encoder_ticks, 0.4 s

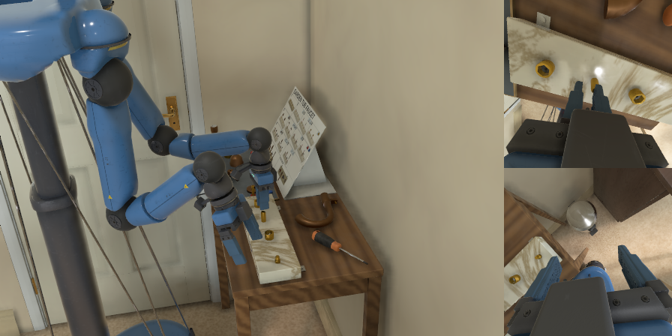R joints 40 -10 140 0 -108 0, 330 -425 220, 29 -24 -93, -64 -77 0, 94. L joints -34 22 79 0 -101 34, 487 -59 97, 0 -1 -100, 0 -100 1, 19. Torso joints 771. Base. Camera 52 -1477 1009, 24 85 -47, 95 -30 -6
2506,1938,3636,2052,820,2044,94,1662,2301,2950,2052,895,2438,19,771,0,0,2048

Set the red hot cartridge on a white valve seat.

2505,1938,3637,2051,821,2045,94,1809,2234,3046,2050,863,2290,19,771,0,0,2048
